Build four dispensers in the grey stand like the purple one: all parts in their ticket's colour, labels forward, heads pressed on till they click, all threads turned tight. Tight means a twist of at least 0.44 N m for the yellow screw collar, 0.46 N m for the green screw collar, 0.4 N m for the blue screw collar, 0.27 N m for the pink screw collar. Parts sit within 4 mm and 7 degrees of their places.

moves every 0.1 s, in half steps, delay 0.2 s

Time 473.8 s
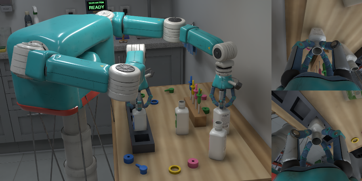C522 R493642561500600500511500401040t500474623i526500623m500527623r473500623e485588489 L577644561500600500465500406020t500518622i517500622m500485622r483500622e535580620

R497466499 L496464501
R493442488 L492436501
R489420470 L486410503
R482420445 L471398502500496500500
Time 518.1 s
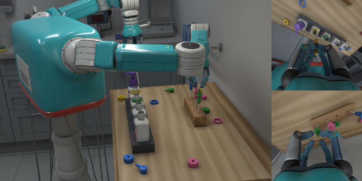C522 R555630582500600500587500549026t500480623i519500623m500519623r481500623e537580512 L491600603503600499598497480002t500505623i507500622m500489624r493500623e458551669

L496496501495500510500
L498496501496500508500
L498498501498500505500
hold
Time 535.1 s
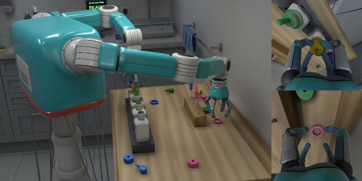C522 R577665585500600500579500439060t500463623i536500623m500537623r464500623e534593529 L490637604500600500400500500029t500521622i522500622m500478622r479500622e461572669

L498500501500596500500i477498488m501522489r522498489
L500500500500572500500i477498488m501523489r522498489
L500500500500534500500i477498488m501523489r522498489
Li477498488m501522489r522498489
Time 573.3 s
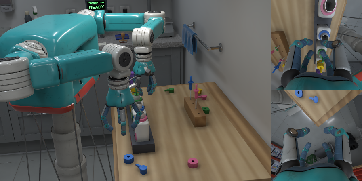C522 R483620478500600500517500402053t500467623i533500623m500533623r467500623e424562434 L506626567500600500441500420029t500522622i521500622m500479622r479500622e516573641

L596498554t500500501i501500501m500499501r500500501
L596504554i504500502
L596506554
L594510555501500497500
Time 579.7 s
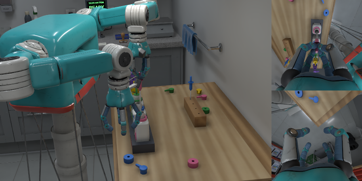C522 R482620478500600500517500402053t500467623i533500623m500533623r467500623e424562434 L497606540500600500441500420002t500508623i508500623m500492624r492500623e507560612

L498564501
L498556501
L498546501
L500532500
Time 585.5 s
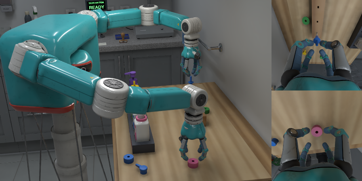C522 R540664506500600500564500424053t500467623i533500623m500533623r467500623e476594474 L554634620500600500441500420026t500519623i520500623m500480623r480500623e509575677

L498516501t500495500i495500500
L499510503t500495500i495500500m500506500r506500500
Lt500495500i495500500m500506500r506500500
Lt500495500i495500500m500506500r506500500
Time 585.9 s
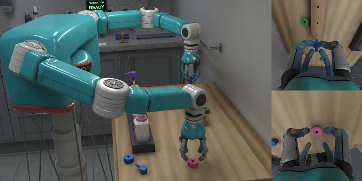C522 R540664506500600500564500424053t500467623i533500623m500533623r467500623e476594474 L554638620500600499441500420019t500516623i517500623m500484623r484500623e509577677

Lt500495500i495500500m500506500r506500500
Lt500495500i494500500m500506500r506500500
Lt500495500i494500500m500506500r506500500
Lt500500499i494500500m500502499r505500499
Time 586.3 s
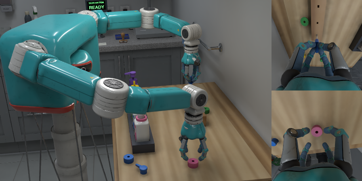C522 R540664506500600500564500424053t500467623i533500623m500533623r467500623e476594474 L554638620500600500441500420006t500510623i511500624m500490624r490500624e509577677

Lt500496497i494500496m500508495r508500495
Lt500489493i485500490m500517489r517500489
L498496501t500483490i477500483m500524483r524500483
L497484499i476500482m500525482r525500482
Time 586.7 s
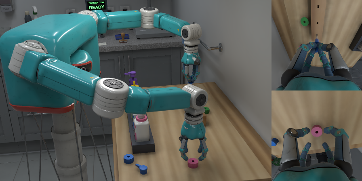C522 R540664506500600500564500424053t500467623i533500623m500533623r467500623e476594474 L554638620500600500441500420004t500509623i509500624m500491624r492500624e509577677

L497468499t500484490m500524483
L498442501i477500483
L498420501i477500484
L496406499
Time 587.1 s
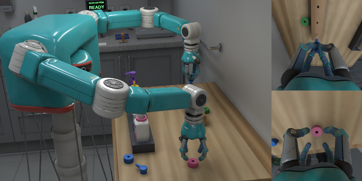C522 R540664506500600500564500424053t500467623i533500623m500533623r467500623e476594474 L554634620500600500441500420002t500508622i508500623m500492623r493500623e509574678

L491406493
L475412477
L456424461
L442440445
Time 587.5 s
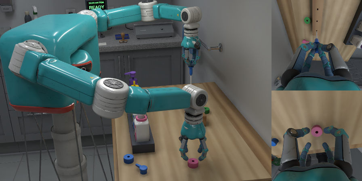C522 R540664506500600500564500424053t500467623i533500623m500533623r467500623e476594474 L552613618500600499441500420002t500508622i508500623m500492623r493500623e509565677

L432454435
L427464429e509476465
L427470427e508472459
L425476427e510478452
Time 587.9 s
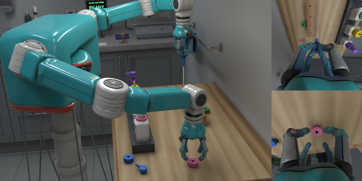C522 R540664506500600500564500424053t500467623i533500623m500533623r467500623e476594474 L540604607500600500441500420002t500508622i508500623m500492623r493500623e510560671

L423480428e511486447
L425482427
L425484427
L424488425
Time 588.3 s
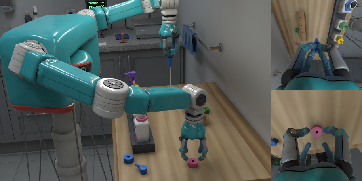C522 R540664506500600500564500424053t500467623i533500623m500533623r467500623e476594474 L524599591500600500441500420002t500508622i508500623m500492623r493500623e512556660

L422490426501500502500
L423490428
L427492429500500500500
L437494438
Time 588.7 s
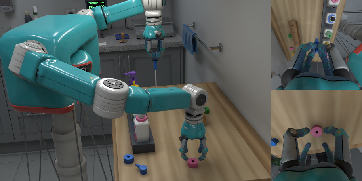C522 R540664506500600500564500424053t500467623i533500623m500533623r467500623e476594474 L508597575500600500441500420002t500508622i508500623m500492623r493500623e513553644

L448496451
L465498468
L478498480
L488496491
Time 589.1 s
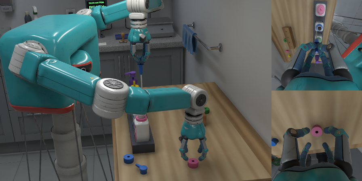C522 R540664506500600500564500424053t500467623i533500623m500533623r467500623e476594474 L496596562500600500441500420002t500508622i508500623m500492623r493500623e511551632

hold
hold
hold
L501510502
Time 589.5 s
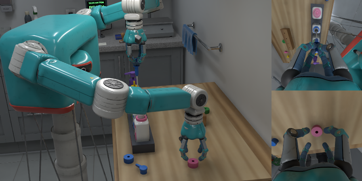C522 R540664506500600500564500424053t500467623i533500623m500533623r467500623e476594474 L494596561500600500441500419002t500508622i508500623m500492623r493500623e511550630

L501526504503500501500
L500542506
L499554504
L499562503
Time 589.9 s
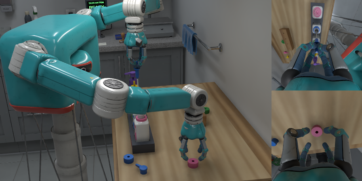C522 R540664506500600500564500424053t500467623i533500623m500533623r467500623e476594474 L495602561499600501441501420002t500508622i508500623m500492623r493500623e512553631

L498566501
L498566501
L497564499
L498556501
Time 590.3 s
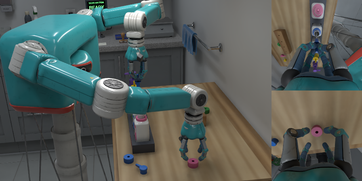C522 R540664506500600500564500424053t500467623i533500623m500533623r467500623e476594474 L495616561499600501441501419002t500508622i508500623m500492623r493500623e513561631

L498546501
L498532501
L498520501
hold
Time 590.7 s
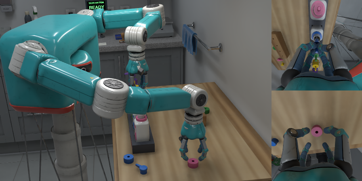C522 R540664506500600500564500424053t500467623i533500623m500533623r467500623e476594474 L495627562499600501441501420002t500508622i508500623m500492623r493500623e514568630

hold
hold
R499504503 L498506501
R499510503 L497514499
R499518504 L497522499
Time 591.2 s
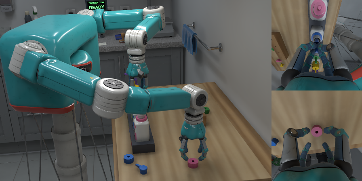C522 R540664506500600500564500423053t500467623i533500623m500533623r467500623e476594474 L495628561499600501441501420002t500508622i508500623m500492623r493500623e514569630

R499522504 L498524501t500488493i482500489m500518489r520500487
R499524504 L496522501t500496498i494500497m500507497r507500496
R499522503t500503500i496500500m500496500r504500500 L498514501t500501500i501500500m500499500r499500500
R497516499t500511500i488500500m500488500r512500500 L498506501t500502500i502500500m500498500r498500500
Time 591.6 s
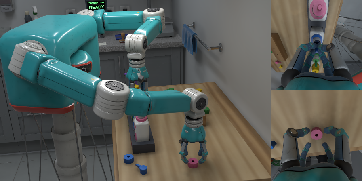C522 R540669507500600500564500424053t500467623i533500623m500533623r467500623e477597476 L495633561499600501441501420002t500508623i508500623m500492623r493500623e514572630

R497510499 Lt500503499i503500499m500497499r497500499
Rt500502500i496500499m500496499r504500499 Lt500504499i504500499m500496499r496500499
Rt500507498i488500496m500488496r512500496 Lt500508500i508500500m500492500r491500500
Rt500502500i496500499m500496499r504500499 Lt500506500i506500500m500493500r492500500
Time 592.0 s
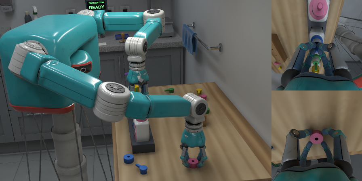C522 R540672507500600500564500424035t500476623i524500623m500524623r476500623e477598477 L495635561499600501441501420008t500511622i511500623m500490623r490500623e514572630

Rt500509497i487500496m500487496r513500496 Lt500504501
Rt500514494i479500491m500480491r521500491 Lr498500500
Rt500516492i476500488m500477488r524500488
L498494501
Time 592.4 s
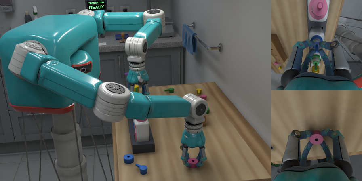C522 R540672507500600500564500424031t500477623i522500623m500522622r478500623e477598477 L495635561499600501441501420021t500517623i517500623m500483623r482500623e514572630

L498484501
R498494501 L501472504t500504500i505500500m500496500r496500500
R498482501 L514452510t500513500i513500500m500487500r487500500
R497466503 L531436521t500519500i519500500m500482500r481500500
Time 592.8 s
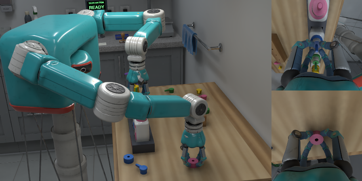C522 R540672507500600500564500424030t500478622i521500622m500521622r478500622e477598477 L495633561499600501441501420022t500518623i517500623m500482623r482500623e514571630

R487438511500498500500 L551442535t500515500
R473412520500492500500 L568458548m500490500r490500500
R457400535500470500500 L580478556i504500500
R440402545500446500500 L585494558
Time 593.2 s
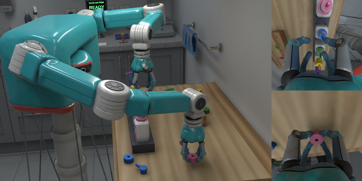C522 R538663509500600500565499424030t500478622i521500622m500521622r478500622e476592473 L503622567499600501441501420056t500535623i534500623m500466623r466500623e515565640

R429408556500430500500 L584508557
R424414560500424500500 L584514555499500498500
R420422561501420502500 L584522555
R420428561499420503500 L582528555
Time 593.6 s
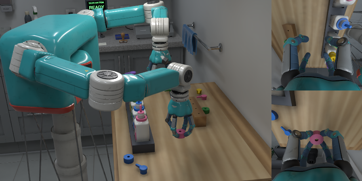C522 R523641520501600500593499464030t500478622i521500622m500521622r478500622e474582466 L524623581499600501441500420060t500537623i536500623m500463623r463500623e515567652

R423434562498422501500 L581532553
R426440559500426500500 L579536552
R436452551501438502500 L576540551
R447462541501452502500 L576544551499500498500
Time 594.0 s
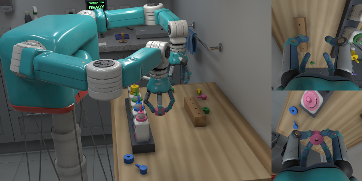C522 R509628531501600500599499514030t500478622i521500622m500521622r478500622e475574467 L540629591499600501441500420060t500537623i536500623m500463623r463500623e515571659

R462474529501474502500 L575550549
R475482518500492500500 L570556547
R488490509 L564560543
L557562539
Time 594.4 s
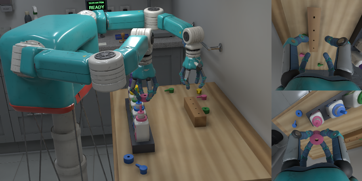C522 R499622539500600500591500542030t500478622i521500622m500521622r478500622e477571470 L556640602499600500441500420060t500537623i536500623m500463623r463500623e514578659

L543562529
R498498501 L528554519499500498500
L514538510
L504522505
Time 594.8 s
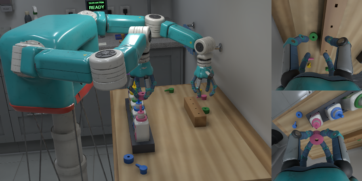C522 R498621540500600500591500542030t500478622i521500622m500521622r478500622e477571470 L568653609499600500441500420060t500537623i536500623m500463623r463500623e514585655

L500510500
hold
hold
hold
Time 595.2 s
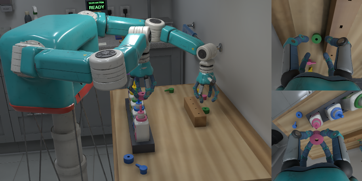C522 R498621540500600500591500542030t500478622i521500622m500521622r478500622e477571470 L569658610500600500440500420060t500537623i536500623m500463623r463500623e514588654

R496506501
R492516503
R488526502 L498496501
R486532503
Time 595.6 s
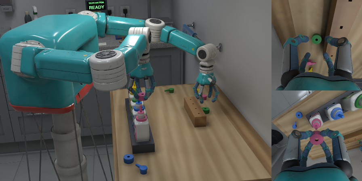C522 R498623540500600500591500542030t500478622i521500622m500521622r478500622e477572470 L569658610500600500441500420060t500537623i536500623m500463623r463500623e514587654

R489534504
R492532503
R496524501
R496514501
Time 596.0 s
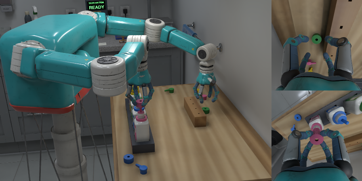C522 R496630540500600500591500542030t500478622i521500622m500521622r478500622e477577470 L569658610500600500441500420060t500537623i536500623m500463623r463500623e514587654

R498506501t500514494i477501488r523501488
hold
hold
hold
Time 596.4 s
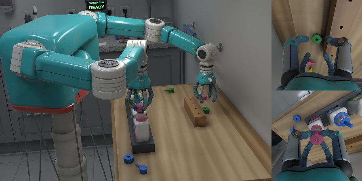C522 R495633540500600500591500542030t500478622i521500622m500521622r478500622e477578470 L569658610500600500441500420060t500537623i536500623m500463623r463500623e514587654

R498502501
R498512501
R498518501
R497516499
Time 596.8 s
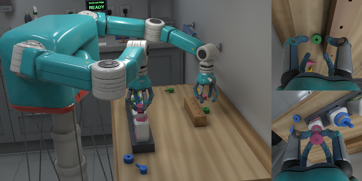C522 R495635541500600500591500542030t500478622i521500622m500521622r478500622e477579470 L569658610500600500441500420060t500537623i536500623m500463623r463500623e514587654

R497512499500512500500
R498506501500536500500i477501488r523501488
R498504501500560500500
R498502501500580500500
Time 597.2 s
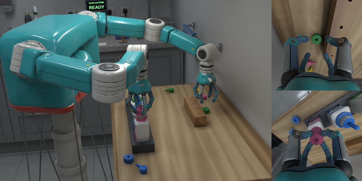C522 R496637540500600500595500532030t500478622i521500622m500521622r478500622e477581470 L569658610500600500441500420060t500537623i536500623m500463623r463500623e514587654

R497500499500594500500
R497500499500598500500i477501488r523501488
R498500501502598499500
R498500501502598499500
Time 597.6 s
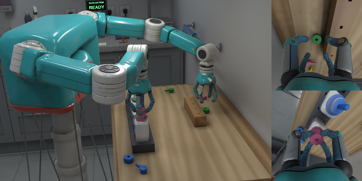C522 R495637540500600500595500469030t500478622i521500622m500521622r478500622e476582470 L569658610500600500441500420060t500537623i536500623m500463623r463500623e514587654

R497500499500598500500
R497500499500596500500
R498500501500598500500i477501488r523501488
R498500501502598499500i477501488r523501488
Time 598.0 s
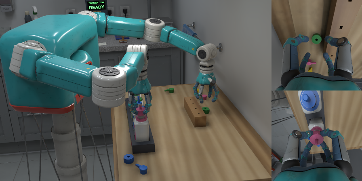C522 R495637540500600500552500415030t500478622i521500622m500521622r478500622e476584470 L569658610500600500441500420060t500537623i536500623m500463623r463500623e514587654

R498500501502598499500i477501488r523501488
R497500499500598500500i477501488r523501488
R499500498500598500500i477501488r523501488
R500500500500598500500i477501488r523501488
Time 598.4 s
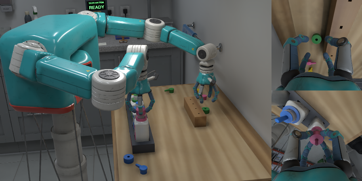C522 R495637540500600500484500401030t500478622i521500622m500521622r478500622e476586470 L569658610500600500441500420060t500537623i536500623m500463623r463500623e514587654

R498500501500598500500i477501488r523501488
R498500501500596500500i477501488r523501488
R498500501500596500500i477501488r523501488
R499500498502598499500i477501488r523501488
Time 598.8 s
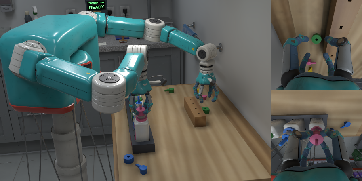C522 R495637541500600500423500436030t500478622i521500622m500521622r478500622e476589471 L569658610500600500441500420060t500537623i536500623m500463623r463500623e514587654

R499500498502598499500i477501488r523501488
R499500498500598500500i477501488r523501488
R498500501500598500500i477501488r523501488
R498500501500598500500i477501488r523501488
